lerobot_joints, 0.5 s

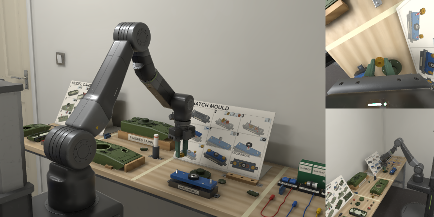R joints -5 47 82 0 51 110, 597 -17 83, 0 0 -100, 97 -26 0, 25. Torso joints 465. Base. Camera -489 -840 593, 74 64 -22, 66 -75 2
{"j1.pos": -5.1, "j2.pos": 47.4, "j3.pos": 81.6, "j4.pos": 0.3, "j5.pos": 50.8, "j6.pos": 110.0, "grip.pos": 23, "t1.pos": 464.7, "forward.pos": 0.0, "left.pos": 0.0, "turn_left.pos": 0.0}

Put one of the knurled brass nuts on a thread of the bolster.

{"j1.pos": 4.9, "j2.pos": 42.7, "j3.pos": 85.9, "j4.pos": 0.3, "j5.pos": 51.4, "j6.pos": 78.5, "grip.pos": 0, "t1.pos": 464.7, "forward.pos": 0.0, "left.pos": 0.2, "turn_left.pos": 0.0}
